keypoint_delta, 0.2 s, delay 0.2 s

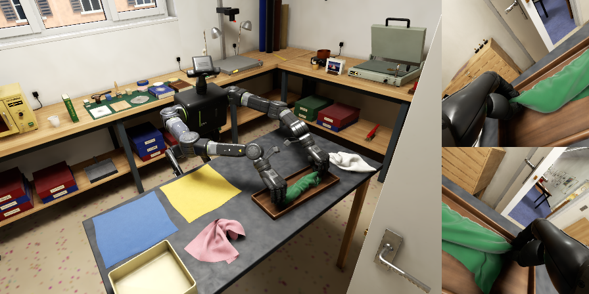R 186 787 796, 12 98 -18, 53 -22 -82, 0, tips 16 38 125, 21 52 126, 6 49 126, -12 47 122, -28 49 110. L 383 784 935, 12 97 -18, -53 22 82, 0, tips 15 -40 125, 21 -53 126, 3 -49 126, -13 -47 122, -27 -48 110. Base. Camera 823, -4 54 84, 100 8 0

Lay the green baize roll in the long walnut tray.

R501505501496500502496501501t504542476i498476488m499488493r500500500l500500500 L500507499498500503498500503t506461477i498524488m502514492r500499500l500500500 B500500500
